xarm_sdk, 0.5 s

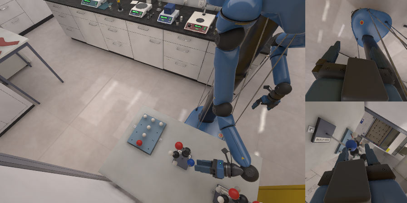R 545 -280 181, -9 -93 -36, 57 -34 75, 53. L 81 215 63, 0 0 -100, 0 -100 0, 94. Base. Camera 677 -455 1002, -52 -12 -84, -12 99 -6
right.set_servo_cartesian([545.0, -280.2, 181.0, 115.9, 33.9, 9.9])
right.set_gripper_position(477)
left.set_servo_cartesian([81.3, 215.5, 62.8, 180.0, -0.2, 0.1])
left.set_gripper_position(850)
base.move(0.0, 0.0, 0.0)

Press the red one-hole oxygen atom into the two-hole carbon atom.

right.set_servo_cartesian([574.5, -369.2, 234.6, 134.1, 31.1, 17.9])
left.set_servo_cartesian([81.5, 215.6, 62.8, 179.9, -0.2, 0.1])
base.move(-0.1, -0.1, 0.0)
